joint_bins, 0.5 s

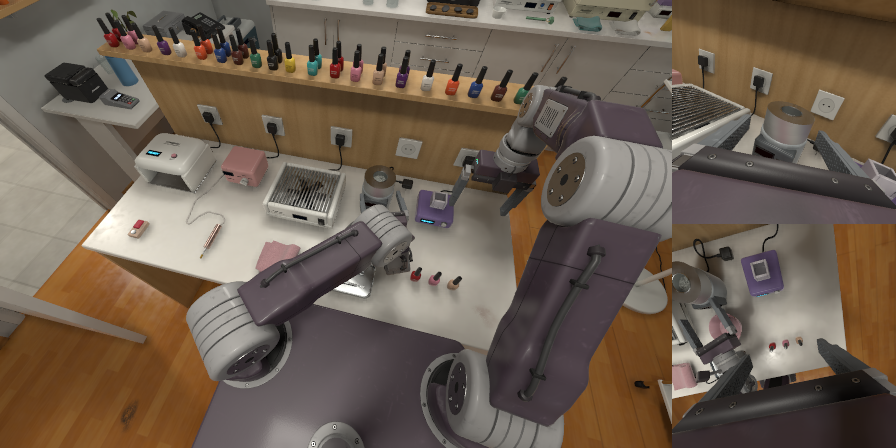R joints 4 33 81 0 66 -4, 488 -220 332, 0 0 -100, 0 -100 0, 110. L joints -40 86 79 -119 72 -11, 601 16 149, 94 29 -18, 31 -95 5, 110. Torso joints 777. Camera 11 16 875, 52 13 -84, 25 -97 0

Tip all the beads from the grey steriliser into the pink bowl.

128 128 128 128 128 128 255 131 135 122 116 126 122 255 128
